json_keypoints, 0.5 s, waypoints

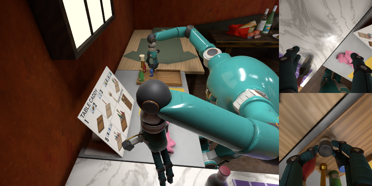R 471 -457 66, -2 2 -100, -72 69 2, 23, tips 0 -22 145, 12 22 146, -12 13 146. L 498 468 267, 0 -1 -100, 47 -88 1, 126, tips 0 75 145, 12 -74 147, -12 -74 147. Base. Camera 510 730 711, 5 -79 -61, -100 -3 -4
{"right": {"points": [473.2, -459.1, 185.6, 486.5, -471.9, 65.1, 455.8, -442.2, 66.1], "thumb": [0.0, -22.1, 145.0], "index": [11.5, 22.0, 146.3], "middle": [-11.5, 13.3, 146.2]}, "left": {"points": [498.0, 469.0, 386.7, 532.2, 403.3, 267.3, 463.4, 532.2, 266.1], "thumb": [0.0, 75.1, 145.4], "index": [11.5, -74.1, 146.5], "middle": [-11.5, -74.1, 146.5]}, "base": [0.0, 0.0, 0.000]}

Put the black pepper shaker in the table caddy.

{"right": {"points": [471.8, -457.7, 183.9, 479.8, -465.3, 63.5, 459.6, -445.8, 64.2], "thumb": [0.0, -10.5, 141.2], "index": [11.5, 11.6, 143.3], "middle": [-11.5, 4.7, 143.3]}}
